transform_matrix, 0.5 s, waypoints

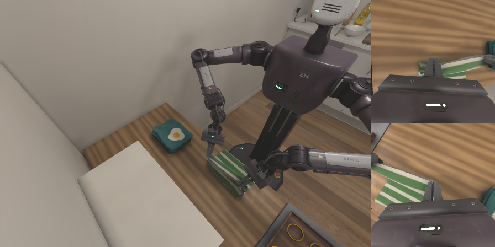R 539 -101 935, 52 30 -80, 49 -87 0, 2. L 543 99 932, 52 -30 -80, -18 -95 24, 3. Base. Camera 931 190 1725, -42 -51 -75, -75 66 -3
right matrix: 0.700 0.490 0.520 0.539 0.391 -0.872 0.295 -0.101 0.598 -0.003 -0.801 0.935; gripper: 0.002
left matrix: 0.838 -0.178 0.515 0.543 -0.018 -0.953 -0.301 0.099 0.545 0.243 -0.802 0.932; gripper: 0.003
base: 0.000 0.000 0.000

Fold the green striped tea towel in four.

right matrix: 0.616 0.497 0.611 0.492 0.353 -0.868 0.350 -0.103 0.704 0.000 -0.710 0.926; gripper: 0.000
left matrix: 0.766 -0.218 0.605 0.498 0.018 -0.933 -0.359 0.103 0.643 0.286 -0.710 0.925; gripper: 0.002
